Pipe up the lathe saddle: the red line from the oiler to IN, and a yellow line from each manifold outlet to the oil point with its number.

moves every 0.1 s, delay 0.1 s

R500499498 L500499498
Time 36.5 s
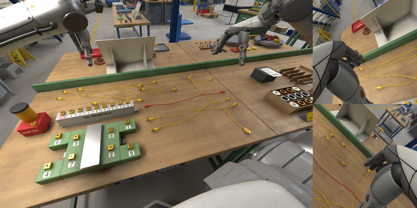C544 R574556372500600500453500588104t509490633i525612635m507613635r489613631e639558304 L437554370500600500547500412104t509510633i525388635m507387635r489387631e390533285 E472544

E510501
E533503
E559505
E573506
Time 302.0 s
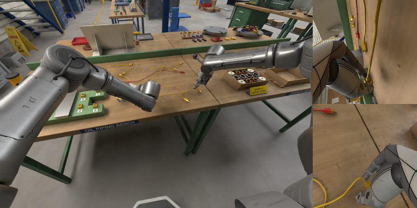C546 R567626407465591480557538572016t515528634i516573635m507547580r489543571e613537325 L450628382417552480523500403002t516462635i517437636m507451568r489453560e438548325 E491546

R503499499 Lt502480493
R502499499 Lt502480493
R502499500 Lt502480493
R503498500 Lt502480493
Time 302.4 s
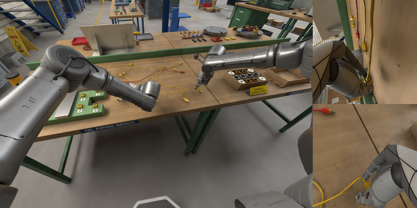C546 R568626407465591480557538572016t515528634i516573635m507547580r489543571e614537325 L450628382417552480523500403002t516462635i517437636m507451568r489453560e438548325 E491546

R503498500 Lt502480493
R503499499i500501501 Lt502480493
R503499499 Lt502480493
R504499500 Lt502480493
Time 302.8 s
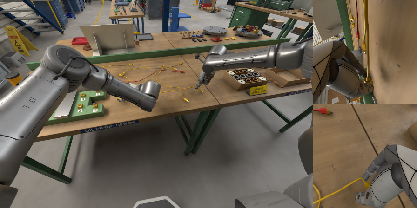C546 R570626408465591480557538572016t515528634i517572636m507547580r489543571e614537325 L450628382417552480523500403002t516462635i517437636m507451568r489453560e438548325 E491546

R504498500i499502500e496500503 Lt502480493
R504498500 Lt502476491i504523491
R504498499i498504500 Lt503473489i505526489
R504499499 Lt504469486i506529486
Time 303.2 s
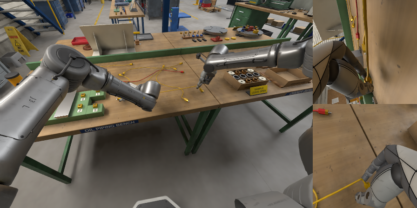C546 R571626408465591480557538573014t515528634i517570635m507547580r489543571e614536324 L451628382417552481523500403002t516462635i517437636m507451568r489453560e439548325 E491546

R505499499i498506500 Lt504466484i507533483
R505499500 Lt504464482i507536480
R505499500i498508501 Lt505462481i508537479
R506499500i498510502 L496500498t505462481
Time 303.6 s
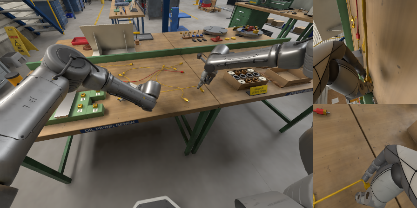C546 R573626409464591480557538573013t515528634i517568634m507547580r489543571e615536324 L451628382417552481523500403001t517461634i518438636m507451568r489453560e439548325 E491546

R499498498500500500500i498511502 L499499499500500500500t504462481i507537480
Ri499508501 Lt505462481
Ri501498500 Lt505462481
Ri501495499 Lt505462481
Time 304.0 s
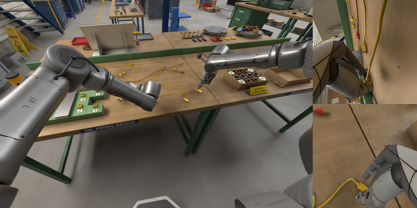C546 R573626409464591480557539573018t515528634i515578636m507547580r489543571e615537324 L451628382417552481523500403001t517461635i517438636m507451568r489453560e439548325 E491546

Lt505462481
Lt505462481
R499498498500500499500 Lt504466484i507534483m500500499r500500499
R499492498 Lt503474489i505527488m500500498r500499498
R499485498 Lt501482494i503519493
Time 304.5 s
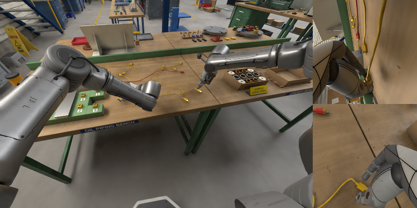C546 R573626408465591480557538573016t515528634i516574635m507547580r489543571e615536324 L451628382417552481523500403001t517461635i517438636m507451568r489453560e439548325 E491546

R499474498 Lt502481494
R500465498500500499500 L500498498500500499500t502481494m500500501r500501501
R501461497500499497500 L502496497501500496500t502480493
R504464495499498495500e495483500 L504493497501501493500t502480493
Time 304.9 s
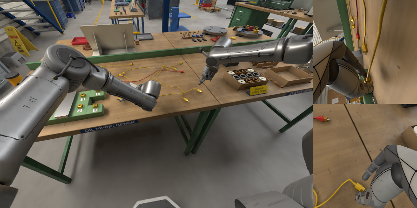C546 R573616408465592480557538573016t515528634i516574635m507547580r489543571e616532322 L451628382417552481523500403002t516462635i517437636m507451566r489453559e439548325 E491546

R507472493497497492500 L506490497501502489500t502480493
R509480492496497489500 L508487497501502486500t502481493
R511486490496496487500 L510485496502502484500t502481493
R512488490496495487500 L512484496502502482500t502477491i504523490
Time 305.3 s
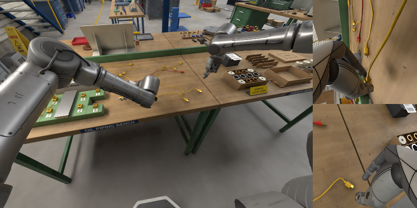C546 R577604406477594476559534574016t515528634i516574635m507547580r489543571e615525321 L455625382425564483520498402002t516462635i517437636m507451567r489453560e432543325 E491546

R513489489496495486500 L512483495502502481500t502478492i504521491
R513488489496495485500 L512483495502502481500t502477491i503523490e475488493
R513489489496495486500 L511484496502502481500t503473489i501526488e477490493
R513489489496496486500 L511484496501502481500t503475490i503524490
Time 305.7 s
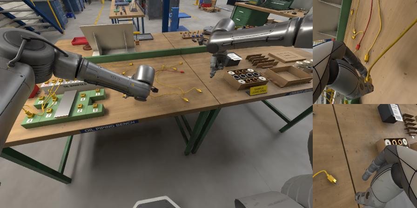C546 R583599402498595469559525576016t515528634i516574635m507547580r489543571e614521321 L461619380445583488516496401002t516462635i518438636m507451567r489453560e421537322 E491546

R513489489496496486500 L511485496501502481500t503473489i504526489
R513489489495495486500 L511485495502502481500t504470487i505529486
R513489489495495485500 L511485495502502481500t504467485i504533483
R513489489496495485500 L511485495502502481500t505464482i506536480
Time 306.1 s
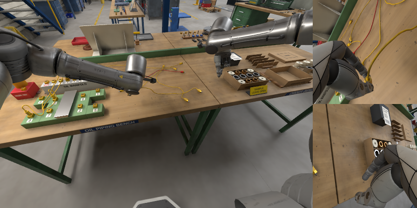C546 R590595397520591464559518579016t515528634i516574635m507547580r489543571e612519321 L468613379470595492511495401001t516462635i519438636m507451567r489453560e409534318 E491546

R513489488496495486500e494494502 L511486496502502482500t505462481i508537480
R514490488496496486500e494494502 L511486496502502482500t505462481
R513490489496496486500 L511486496501503481500t505463481
R513490489495495486500 L510486496501503481500t505463481e479507489
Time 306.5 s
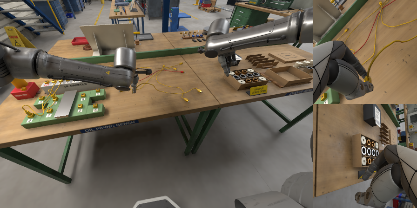C546 R598590393541583461556510582016t515528634i516574635m507547580r489543571e612516320 L474607378496600495507496400001t517461634i517438636m507451567r489453560e399536313 E491546

R513490489495495486500 L510488496502502481500t505463481i508537479
R512490489496496487500 L510488496502502482500t505463481
R512491489496496487500 L510487496502502482500t504466484i507534482
R514491488496496486500 L511487496502502482500t505463482i508537480
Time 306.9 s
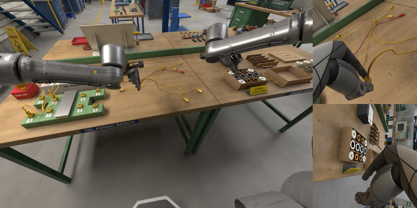C546 R604586388559570460552505586016t515528634i516574635m507547580r489543571e612514319 L480601377523597498502497400001t517461634i517438636m507451567r489453560e391540309 E491546

R513491489497496487500 L510489496502502483500t505463481i508537479
R511492491497496489500 L508490496501502485500t505463481
R508495493497497492500e496497502 L506493497501501489500t505463481
R504496495498499495500e496499503 L504495498501501493500t504466484i507534482
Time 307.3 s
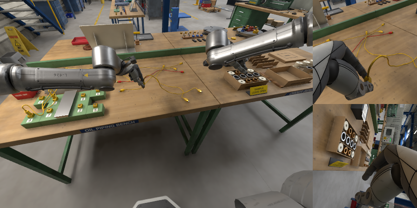C546 R611582385574555461546500589016t515528634i516574635m507547580r489543571e613513318 L486596376546589499499499400001t517461634i517438636m507451567r489453560e384547305 E491546

R501498497e497501503 L502498498t504469487i506531485
R500499498500500499500e497501503 Lt503477491i505524490m500500499r500499499
L500499499500500499500t502482494i503519493
Lt502481494m500501500
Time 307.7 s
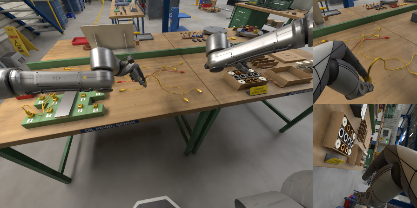C546 R612581384577551461545499589016t515528634i516574635m507547580r489543571e612513318 L487595375551586499498500400001t516462635i517438636m507451567r489453560e383549304 E491546

Lt502481494m500500501r500501501
Lt502481493m500500501
Lt502481493 B503505497
Lt502481493 B510513491
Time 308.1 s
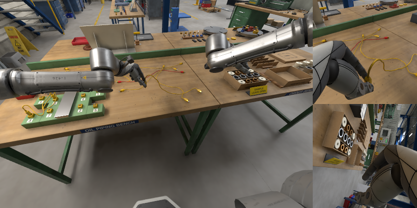C546 R612581384577551461545499589016t515528634i516574635m507547580r489543571e612513318 L487595375552585499498500400002t516462635i517437636m507451567r489453560e383549304 E491546

Lt502481493 B517523484
R496499501 Lt502481493 B523531478
Lt502481493 B528539473
Lt502481493 B533545469
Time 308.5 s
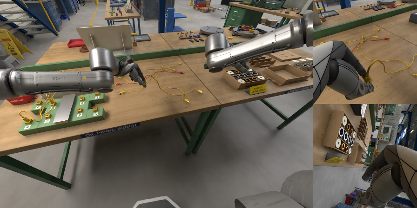C546 R612581384577551461545499589016t515528634i516574635m507547580r489543571e611513319 L487595376552585499498500400002t516462635i517437636m507451567r489453560e382550304 E491546

Lt502481493 B536549466
Lt502481493 B538551464
Lt502481493 B539552463
Lt502481493 B539551463
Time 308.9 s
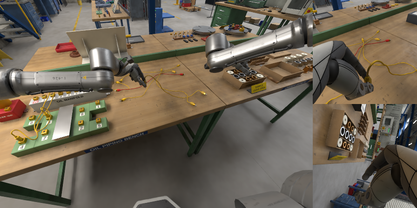C546 R612581384577551461545499589016t515528634i516574635m507547580r489543571e612513319 L487595376552585499498500400002t516462635i517437636m507451567r489453560e383549304 E491546

Lt502481494 B537549465
Lt502481494 B533545469
Lt502481493 B529539473
L501498497t502481493 B524532478
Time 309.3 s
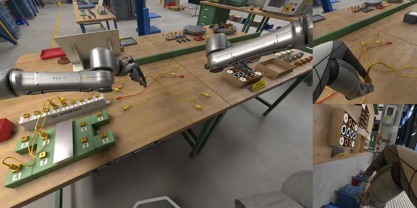C546 R613581383577551461545499589016t515528634i516574635m507547580r489543571e613513318 L488595375552585499498500400002t516462635i517437636m507451567r489453560e384549304 E491546

Lt502481493 B517524483
Lt502481493 B510514489
Lt502481493
Lt502481493
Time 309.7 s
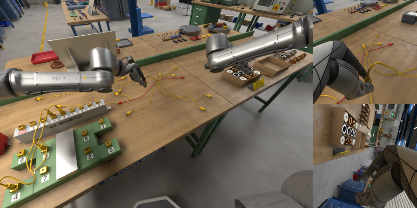C546 R613581383577551461545499589016t515528634i516574635m507547580r489543571e614513317 L488595375552585499498500400002t516462635i517437636m507451567r489453560e384549303 E491546

Lt502481493
Lt502481493
Lt502481493
Lt502481494
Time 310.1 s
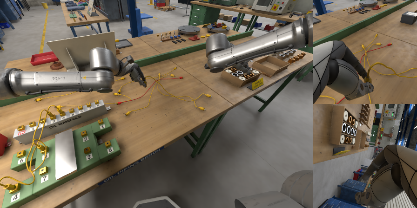C546 R612581384577551461545499589016t515528634i516574635m507547580r489543571e612513318 L487595375552586499498500400002t516462635i517437636m507451567r489453560e383549304 E491546

Lt502481494
Lt502481493
Lt502481493
Lt502481493
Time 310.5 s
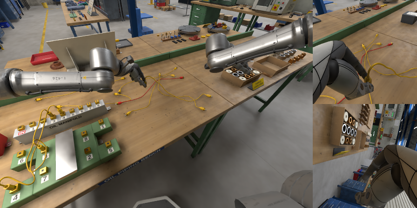C546 R612581383577551461545499589016t515528634i516574635m507547580r489543571e612513318 L487595375552585499498500400002t516462635i517437636m507451567r489453560e383549304 E491546

R498500499 Lt502481493
R496503500 Lt502481493
R492507502 L499500498t502481493
R486514506 L499501497t502481493
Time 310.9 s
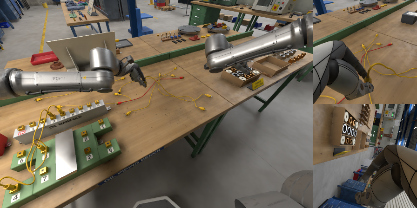C546 R612582384577551461545499589016t515528634i516574635m507547580r489543571e612513319 L487595375552585499498500400002t516462635i517437636m507451567r489453560e383549304 E491546

R480521509 L498501497t502481493
R476528512 L498502497t502481493
R473532513500499501500 L499502497t502481493
R471533513e469522524 L500502497t502481493
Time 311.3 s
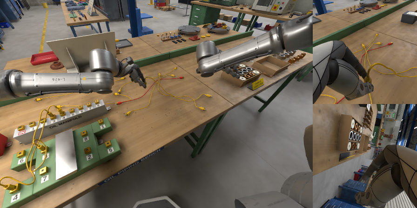C546 R604591388577551461546499589016t515528634i516574635m507547580r489543571e605519326 L487596375552585499498500400002t516462635i517437636m507451567r489453560e383550304 E491546

R471533513e467524523 L501502497t502481494
R472534513e468529521 L504503498t502481494
R473534512e469529518 L506504500t501481493
R477530510 L508503501t502481493
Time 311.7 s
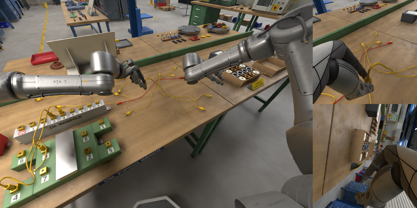C546 R592607394577551461545500589016t515528634i516574635m507547580r489543571e592529335 L488598374552585499498500400002t516462635i517437636m507451567r489453560e383551304 E491546

R481524508 L508502500t502481493
R487517505 L505501499500499500500t501481493
R492509502 L503500499t501481493
R496503500 Lt501481493
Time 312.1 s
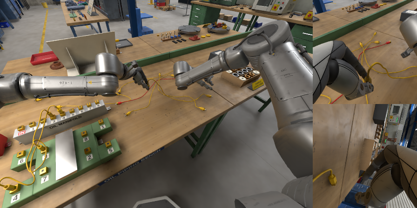C546 R584618398577551461545500589016t515528634i516574635m507547580r489543571e582539340 L491599374552585499498500400002t516462635i517437636m507451567r489453560e386553305 E491546

Lt501481494
Lt501482494
Lt501481493
Lt501481493
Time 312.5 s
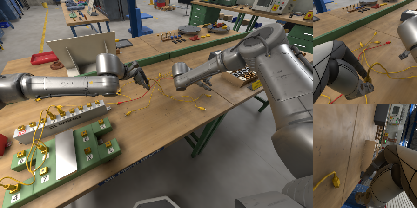C546 R583619399577551461545500589016t515528634i516574635m507547580r489543571e582540340 L491599375552585499498500400002t516462635i517437636m507451567r489453560e386553306 E491546

Rt500501500 L500499499t501481493
R501506498t500502500i500497500 Lt501481493
R504517496t501508498i501493498m500500499r500500499 Lt501481493
R505527495500501500500t500501500i500499500m499500500r500500499 Lt501481494
